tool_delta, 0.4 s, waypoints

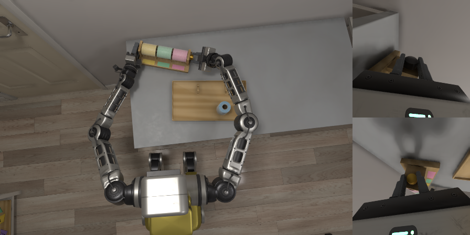R 89 1035 487, -57 71 43, -17 40 -90, 27. L -213 1038 547, 19 18 96, 3 -98 18, 33. Base. Camera 1905, -1 99 16, 100 1 0

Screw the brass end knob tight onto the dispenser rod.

R498501500488499512492 L499500500483499501467 B500500500
